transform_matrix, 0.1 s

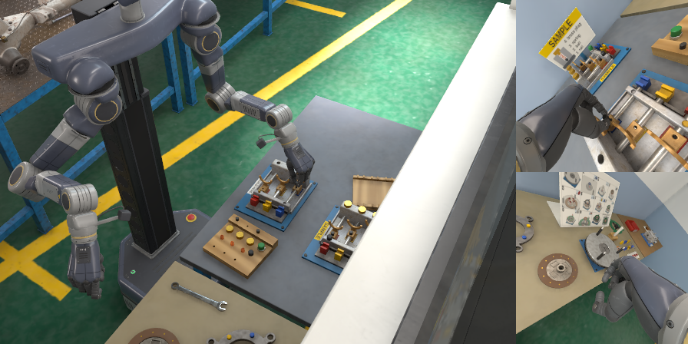R 356 -521 222, 0 0 -100, 67 -75 0, 10, tips 18 29 106, 18 65 108, 6 43 74, -10 40 66, -21 39 59. L 474 197 68, 0 0 -100, -98 22 0, 0, tips 15 -35 124, 17 -56 126, 7 -45 62, -10 -43 56, -22 -42 51. Base. Camera 1122 -849 1358, -43 55 -71, 80 60 -2
right matrix: 0.746 0.666 0.002 0.356 0.666 -0.746 0.003 -0.521 0.004 -0.001 -1.000 0.222; gripper: 0.010; thumb: 0.018 0.029 0.106; index: 0.018 0.065 0.108; middle: 0.006 0.043 0.074; ring: -0.010 0.040 0.066; little: -0.021 0.039 0.059
left matrix: -0.220 -0.976 0.003 0.474 -0.976 0.220 -0.003 0.197 0.002 -0.003 -1.000 0.068; gripper: 0.000; thumb: 0.015 -0.035 0.124; index: 0.017 -0.056 0.126; middle: 0.007 -0.045 0.062; ring: -0.010 -0.043 0.056; little: -0.022 -0.042 0.051
base: 0.000 0.000 0.000

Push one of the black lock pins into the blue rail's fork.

right matrix: 0.746 0.666 0.003 0.356 0.666 -0.746 0.002 -0.521 0.004 0.000 -1.000 0.222; middle: 0.006 0.043 0.073
left matrix: -0.178 -0.982 0.057 0.473 -0.984 0.176 -0.030 0.199 0.020 -0.061 -0.998 0.068; thumb: 0.017 -0.047 0.120; index: 0.019 -0.041 0.121; middle: 0.007 -0.045 0.063; ring: -0.010 -0.044 0.055; little: -0.021 -0.042 0.051
